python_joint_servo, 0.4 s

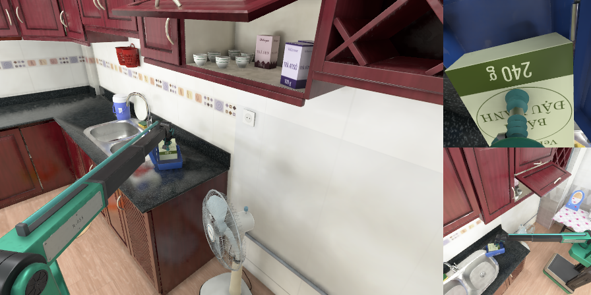R joints -40 84 309 286 6 -70 -23, 898 732 912, 13 24 -96, -88 48 0, 0. Torso joints 701. Camera 159 -557 1705, 61 64 -47, 73 -68 3
arm.servo_j([-0.695, 1.474, 0.309, 0.286, 0.106, -1.214, -0.405])
arm.gripper.move(0.000)
torso.move(0.701)

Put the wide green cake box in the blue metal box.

arm.servo_j([-0.699, 1.445, 0.315, 0.292, 0.114, -1.180, -0.405])
